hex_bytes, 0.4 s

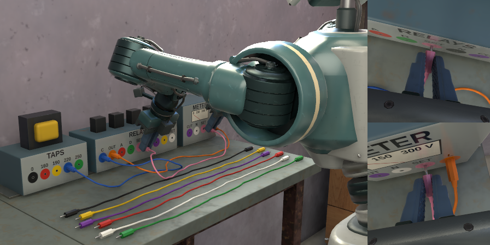R 86 416 1588, -41 84 36, 68 1 73, 12. L -107 417 1390, -37 87 33, 68 1 73, 11. Base. Camera 1253, 0 24 97, 100 0 0

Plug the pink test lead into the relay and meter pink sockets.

800800800800800800FF38AC7FF867800800800FF9800800800
